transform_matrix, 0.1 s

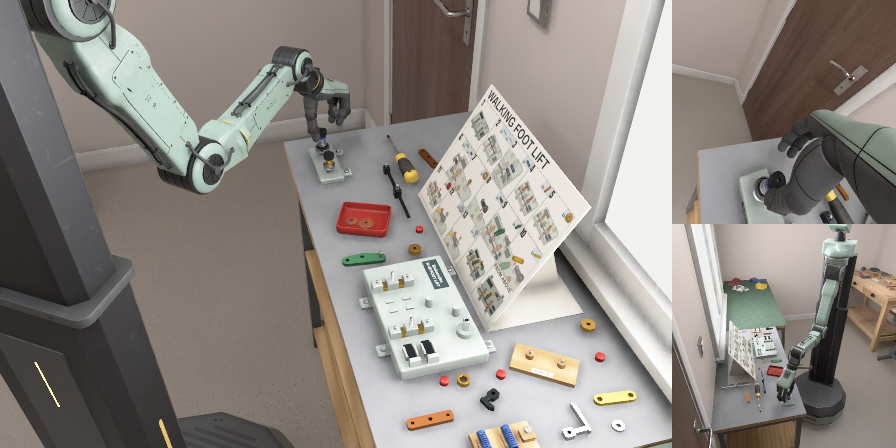R 709 -82 83, 3 -1 -100, 97 -23 3, 62, tips 19 14 148, 31 94 150, 8 95 150, -13 48 80. Base. Camera -578 -664 965, 70 31 -65, 37 -93 -5
matrix: 0.230 0.973 0.028 0.709 0.973 -0.230 -0.006 -0.082 0.001 0.029 -1.000 0.083; gripper: 0.062; thumb: 0.019 0.014 0.148; index: 0.031 0.094 0.150; middle: 0.008 0.095 0.150; ring: -0.013 0.048 0.080
base: 0.000 0.000 0.000

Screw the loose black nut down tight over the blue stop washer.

matrix: 0.120 0.992 0.028 0.709 0.993 -0.120 -0.003 -0.080 0.001 0.028 -1.000 0.084; gripper: 0.054; index: 0.031 0.084 0.150; middle: 0.008 0.086 0.150
base: 0.000 0.000 -0.001
